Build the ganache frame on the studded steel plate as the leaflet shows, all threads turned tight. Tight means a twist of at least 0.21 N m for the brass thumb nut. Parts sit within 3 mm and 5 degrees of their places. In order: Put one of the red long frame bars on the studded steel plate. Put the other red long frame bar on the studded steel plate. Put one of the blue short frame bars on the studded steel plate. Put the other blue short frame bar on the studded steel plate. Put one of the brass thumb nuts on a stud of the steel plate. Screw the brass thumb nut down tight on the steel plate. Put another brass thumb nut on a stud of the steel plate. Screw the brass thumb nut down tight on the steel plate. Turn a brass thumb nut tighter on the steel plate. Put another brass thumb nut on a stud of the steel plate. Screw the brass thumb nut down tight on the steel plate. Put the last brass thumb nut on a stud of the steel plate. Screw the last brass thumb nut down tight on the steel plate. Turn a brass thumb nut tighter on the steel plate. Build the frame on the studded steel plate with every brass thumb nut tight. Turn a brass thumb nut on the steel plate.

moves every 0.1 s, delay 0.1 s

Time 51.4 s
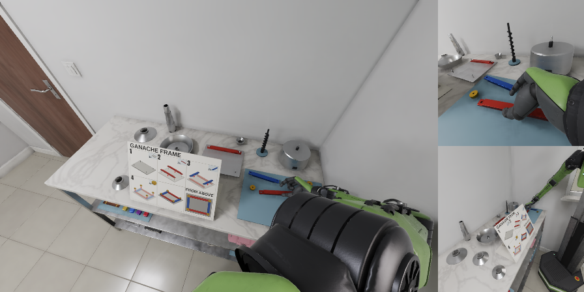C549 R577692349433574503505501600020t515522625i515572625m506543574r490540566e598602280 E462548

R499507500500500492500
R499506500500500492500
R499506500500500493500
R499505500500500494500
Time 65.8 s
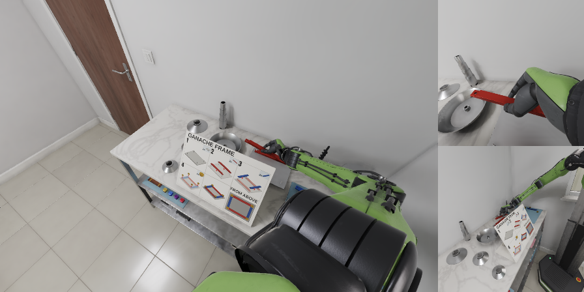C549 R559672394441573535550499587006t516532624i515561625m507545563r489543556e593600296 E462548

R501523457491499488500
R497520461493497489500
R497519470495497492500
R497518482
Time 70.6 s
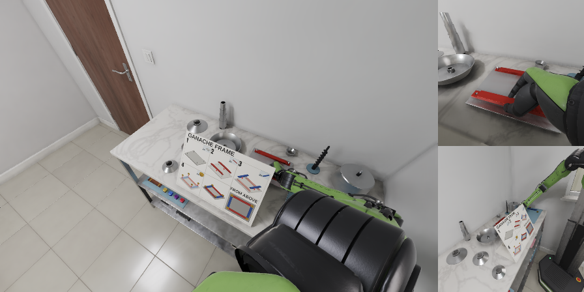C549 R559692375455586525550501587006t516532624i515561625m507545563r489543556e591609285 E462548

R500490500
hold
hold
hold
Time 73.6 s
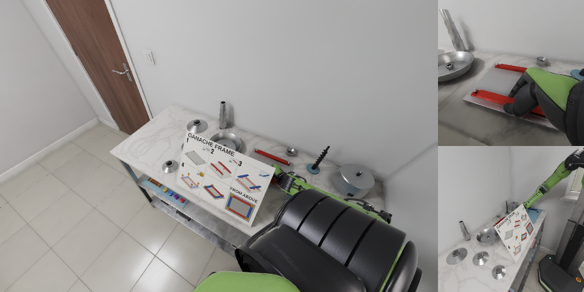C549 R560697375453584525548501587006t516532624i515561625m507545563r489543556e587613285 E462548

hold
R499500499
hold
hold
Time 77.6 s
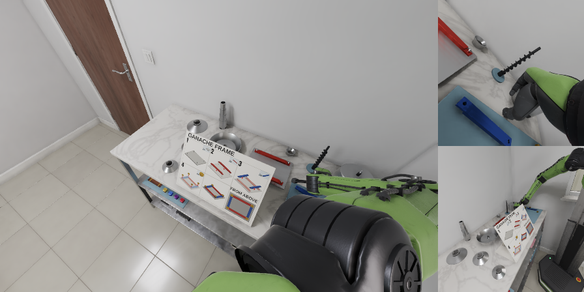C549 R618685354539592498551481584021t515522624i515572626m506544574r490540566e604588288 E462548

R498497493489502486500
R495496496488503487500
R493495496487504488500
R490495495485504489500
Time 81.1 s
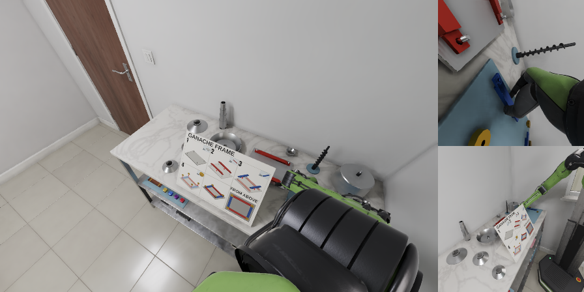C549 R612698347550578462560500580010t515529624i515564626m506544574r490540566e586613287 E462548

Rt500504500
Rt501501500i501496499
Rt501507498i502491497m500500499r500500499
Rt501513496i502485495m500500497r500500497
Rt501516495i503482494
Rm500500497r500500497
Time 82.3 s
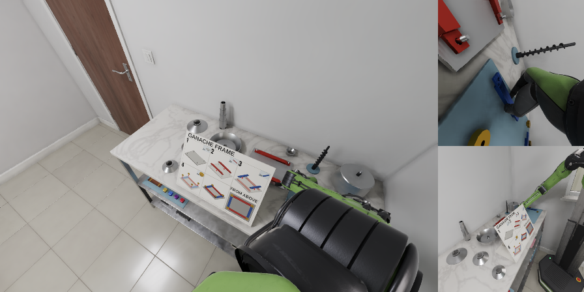C549 R612698347550578462560500580006t515532624i515561626m506544568r490541559e586613287 E462548

R500484501499493497500
R499476502499488497500t501511497i502487496m500500497r500501498
R495474503499484497500t501509497i501490497
R491479506498482499500t501511497i501488496r500501499
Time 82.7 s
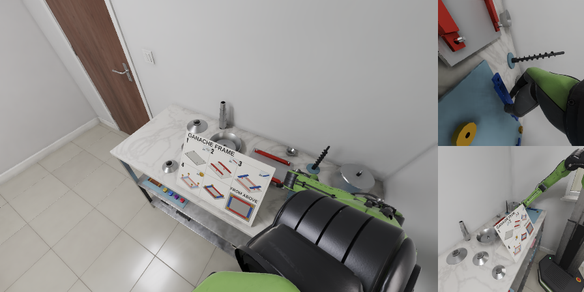C549 R612690347557576469549499587006t515531624i516561626m506545565r490542557e592608286 E462548

R488488509498482502500t501513496i502486495
R486494511497482503500t502515496i503485495
R484496511497482504500t502516495i503484494m500501499
R482498509497482504500
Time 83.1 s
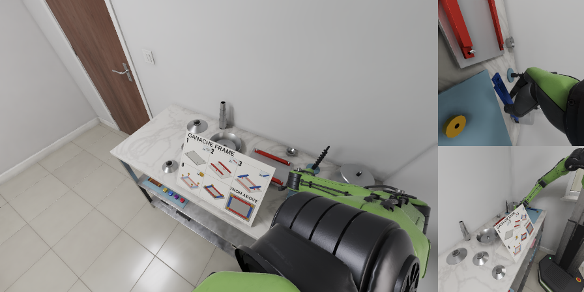C549 R607685352562577483523503597006t515531624i516561626m506545563r490543556e599599286 E462548

R482498508497482504500
R483499509497482504500
R485500510497482503500
R487500511497482503500
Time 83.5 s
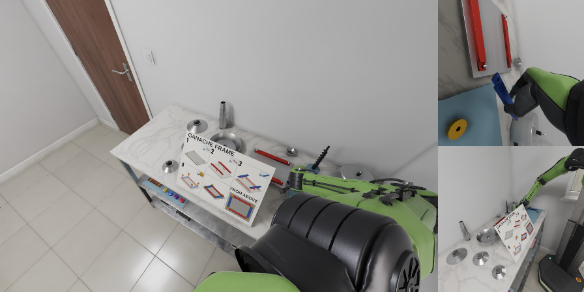C549 R600684356560580496496508600007t515531624i516561625m506546562r490543556e601593288 E462548

R489500512497482503500
R492499514498482502500
R496499516498482501500
R498499518499482501500
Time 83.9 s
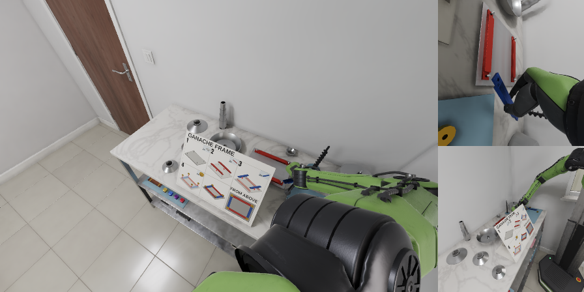C549 R595684363557582509469512594007t515531624i516561625m506546562r490543556e602589290 E462548

R499498519500482501500
R498498518500482501500
R497498516500481501500
R496499513501481502500
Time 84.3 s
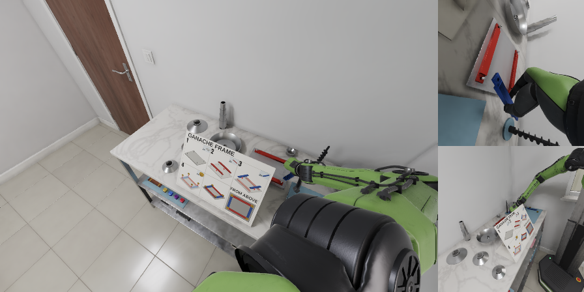C549 R595684371552582523444512582007t515531624i516561625m506546562r490543556e602588293 E462548

R495499511502482502500
R494499508502482502500
R494499506503482502500
R494499505504482502500
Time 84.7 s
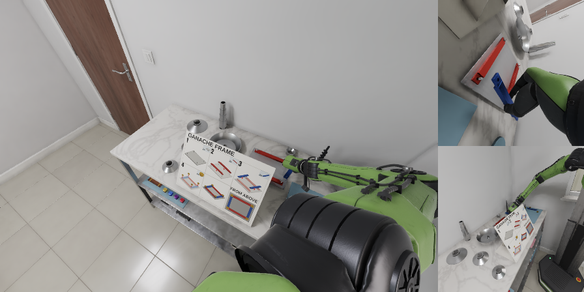C549 R592683376541583538423508564007t515531624i516561625m506546562r490543556e601588293 E462548

R493499503505483503500
R493502502505488502500
R495508501505494501500
R497511501504500500500
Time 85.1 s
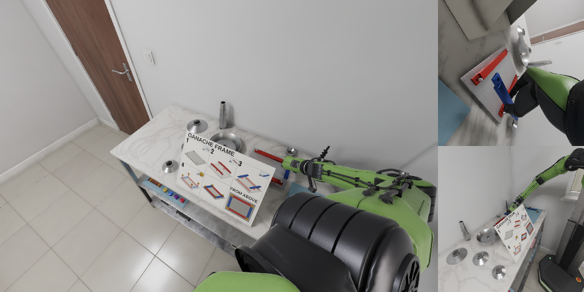C549 R589684378529581551412502547007t515531624i516561625m506546562r490543556e600591292 E462548

R498512500503504500500
R498508500
R499503500
R500500499500501499500
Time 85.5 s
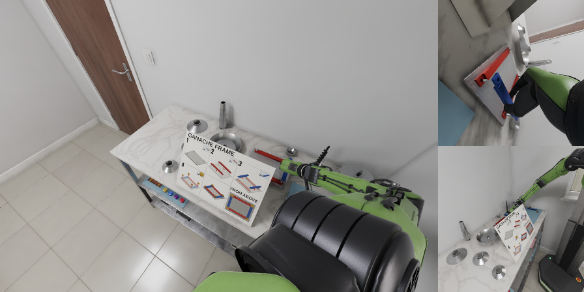C549 R588688378530579554413500549007t515531624i516561625m506546562r490543556e597598290 E462548

hold
R500499500500500500500
hold
hold
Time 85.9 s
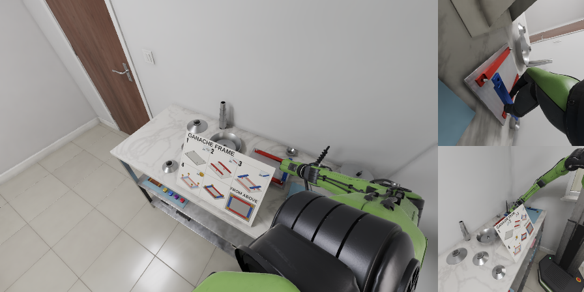C549 R588688378531579553413501550007t515531624i516561625m506546562r490543556e597598290 E462548

hold
hold
R499500500
Rt503516495i502485495
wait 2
R500503500501501500500
R500505500501502500500
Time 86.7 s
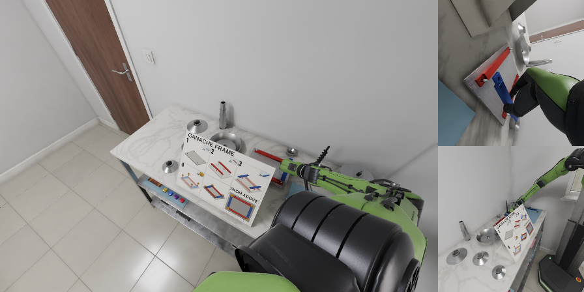C549 R588688378531579553413501550007t517531624i516561626m506546562r490543556e597598290 E462548

R499505500
R499504499501500500500
R500503500501500501500
R500502500
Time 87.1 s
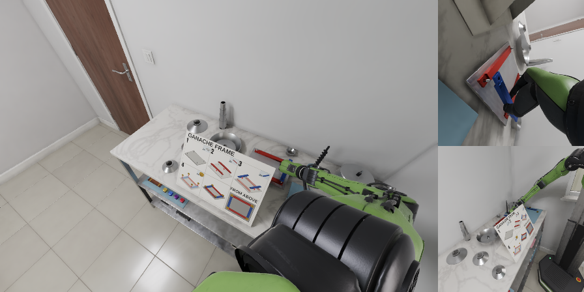C549 R588690378532578554414500551007t517531624i516561626m506546562r490543556e596601289 E462548

hold
hold
hold
R500499500501497499500t501517495
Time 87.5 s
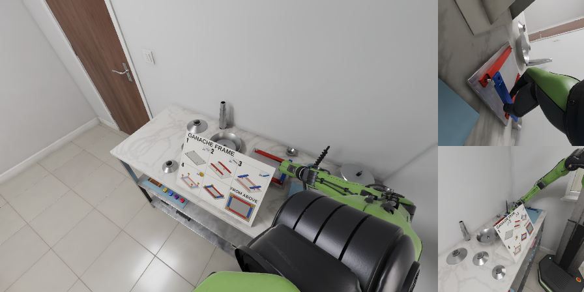C549 R588691378531578554414499551007t517531624i516561626m506546562r490543556e595602289 E462548

R501499500502495498500
hold
hold
hold
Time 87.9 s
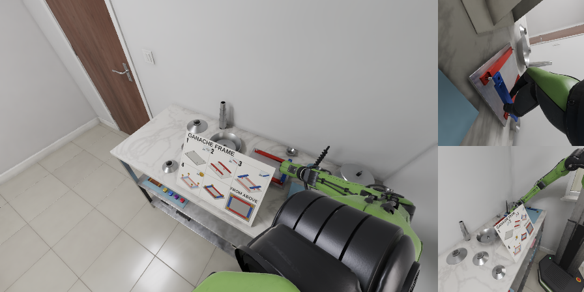C549 R588691378530576557412499547007t517532624i516561626m506546562r490543556e595602289 E462548

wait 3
R500501500
R500502500
R499502500t500516495e501503500
R499503500e501503501
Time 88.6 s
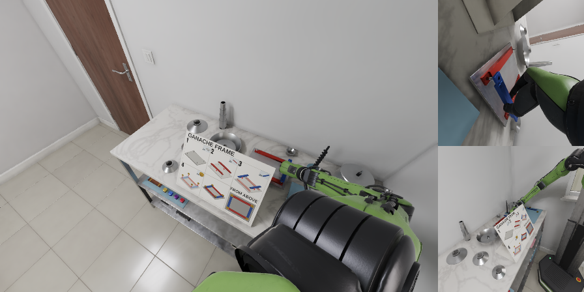C549 R588691378530576557412499547007t517532624i516561626m506546562r490543556e595602289 E462548

R500503500e500504500
R500503500e500504500
R500504500e500505500
R500505500e499505499
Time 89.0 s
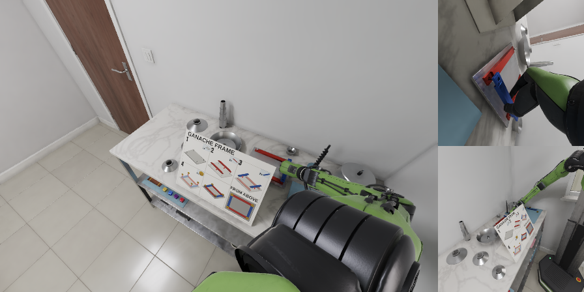C549 R588691378530577557412499547006t516532624i516561626m506546562r490543556e595602289 E462548

R500504500e500505500
R499504500e500505500
R500504500e500505500
R500504500e499505500
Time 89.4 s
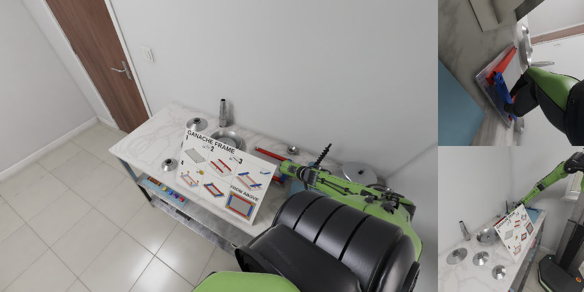C549 R588691378530577557412499547006t516532624i516561626m506546562r490543556e595602289 E462548

R500503500e499504500
R499503499e499504500
R500503499e500503500
hold
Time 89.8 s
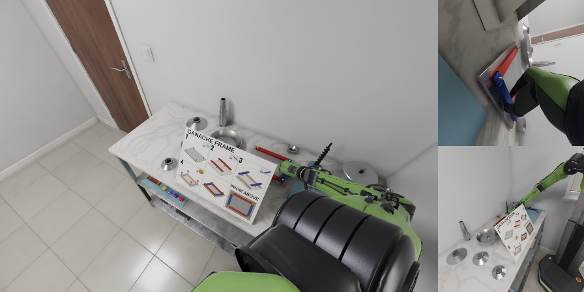C549 R588691378530577557412499547006t516532624i516561626m506546562r490543556e595602289 E462548

R500500500
hold
hold
Rt501511497i502488497
R500500500t500503499i500497499
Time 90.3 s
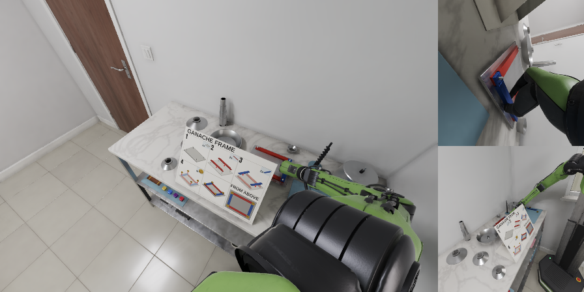C549 R588691378530577557412499547007t516532624i516561626m506546562r490543556e595602289 E462548

Rt500499500i500501500
Rt500498500i500502500
Rt500497500i500503500
Rt500496500i500505500m500500501
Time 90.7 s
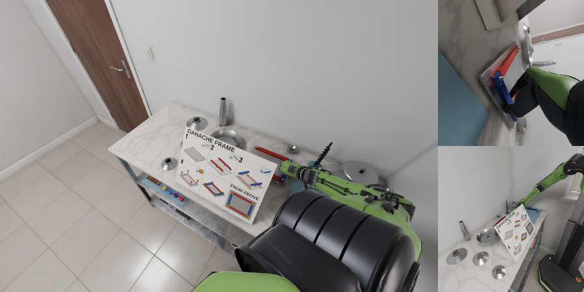C549 R588691378530576557412499547010t516530624i516564626m506546562r490543556e595602289 E462548

Rt499493500i499506499m500500502r500498505
Rt499495500m500499506r500497506
Rt500497500r500498508
Rm500500506
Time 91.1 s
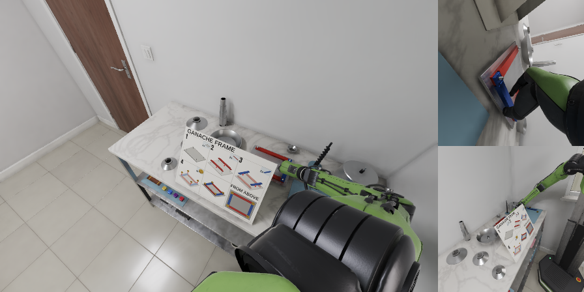C549 R588691378530576557412499547018t515524624i515570625m506545566r490540561e595602289 E462548

Rr500500504
Rm500500502
Ri500499500m500500502
Rm500500502
hold
R500498500500499500500t500499500i500501500m500500502
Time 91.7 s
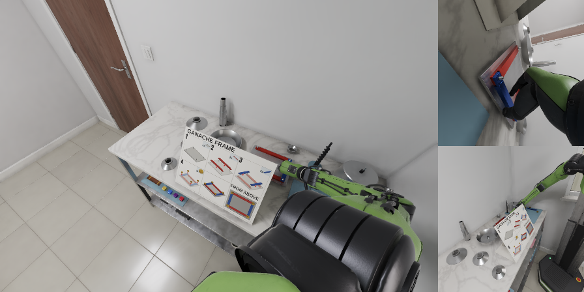C549 R588691378530576557412499547019t515523624i515570625m506545572r490540566e595602289 E462548

R501490500499496500500
R501481501498493501500
R497473507498492502500m500499501
R492471515499494504500
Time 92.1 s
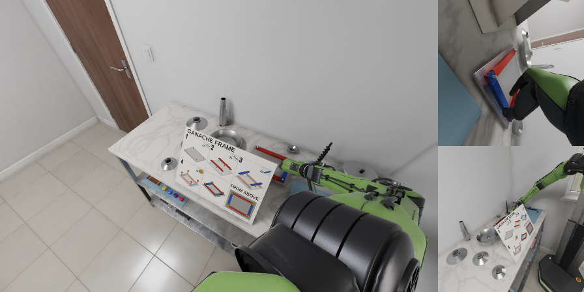C549 R588685379525578558409499541020t515523624i515571625m507544573r490540566e598597290 E462548

R488475524500503506500
R484480530501512507500
R483482532502516507500
R484483529502516508500
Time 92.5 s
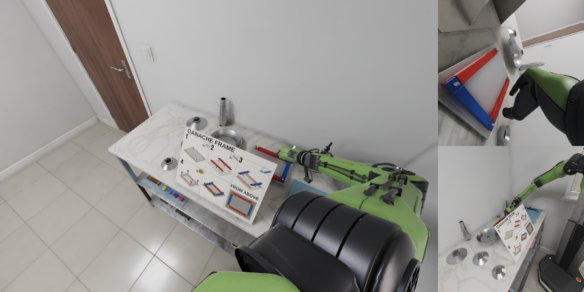C549 R583675389523580556413491548020t515523624i515571625m507544574r490540566e599591296 E462548

R486483527502516508500
R486482526503515508500
R486482525503515508500
R486481524503515508500
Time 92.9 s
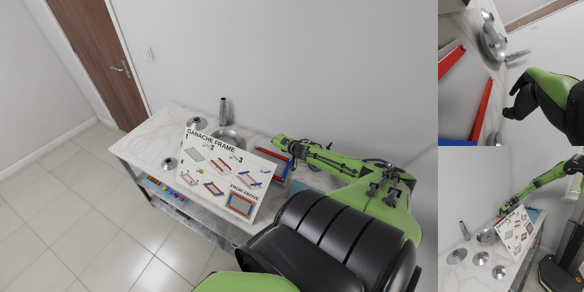C549 R577667401526581553428480567020t515523624i515571625m507544574r490540566e596592300 E462548

R486480523503515508500
R486478522503515509500
R487477521503515509500
R486476520504515508500
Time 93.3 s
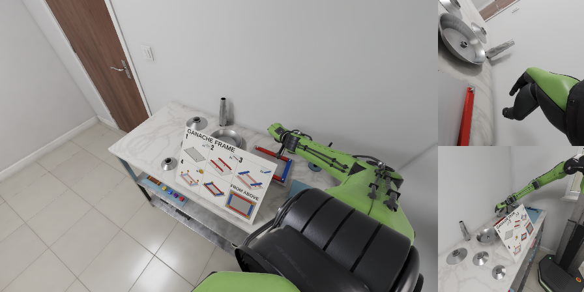C549 R571659410527582550449468580020t515523624i515571625m507544574r490540566e592595303 E462548

R485474519504515508500
R485472518504514509500
R484471517504514508500
R484469515503515508500
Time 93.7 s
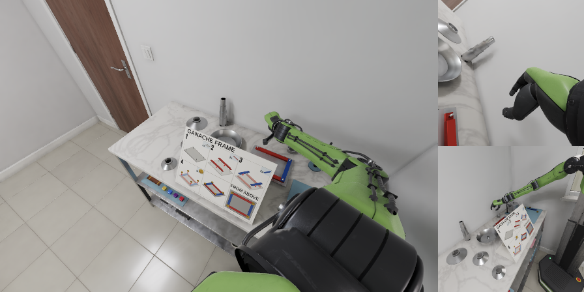C549 R565647418527583548472459587020t515523624i515571625m507544574r490540566e588597307 E462548

R486469514503515508500
R488470512502515509500
R491472510502515509500
R494473509501515509500
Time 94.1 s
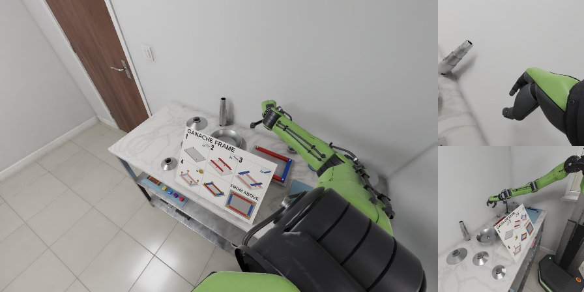C549 R559635423527585545498454589020t515523624i515571625m507544574r490540566e581599312 E462548

R495475508501514510500
R496477507501514510500
R497479505500514510500
R498480504500513510500
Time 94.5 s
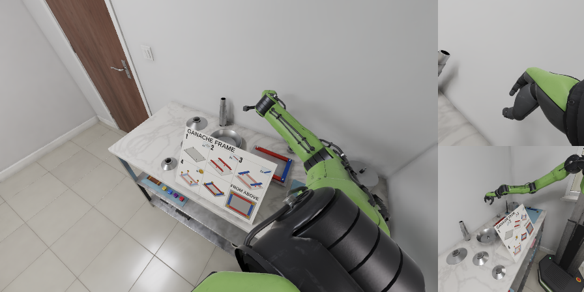C549 R556625426522589540524455586020t515523624i515571625m507544574r490540566e574600318 E462548

R498482503500511509500
R498486502500509508500
R498490501500507506500
R499493500500505504500
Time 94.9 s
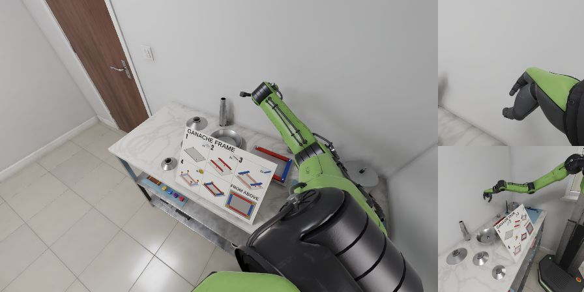C549 R555618428517591537543460581020t515523624i515571625m507544574r490540566e568599323 E462548

hold
hold
hold
hold
hold
